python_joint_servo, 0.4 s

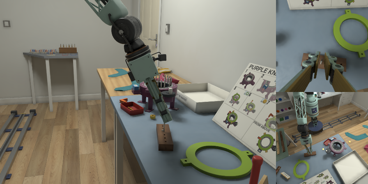R joints 25 60 78 12 17 -19, 1019 -434 854, 42 -12 -90, -28 -96 0, 14. Torso joints 160. Camera 707 -1201 1177, 25 93 -28, 97 -25 2
arm.servo_j([0.433, 1.044, 1.358, 0.207, 0.301, -0.334])
arm.gripper.move(0.014)
torso.move(0.160)

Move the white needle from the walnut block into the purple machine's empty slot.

arm.servo_j([0.433, 1.045, 1.358, 0.208, 0.300, -0.335])
arm.gripper.move(0.000)
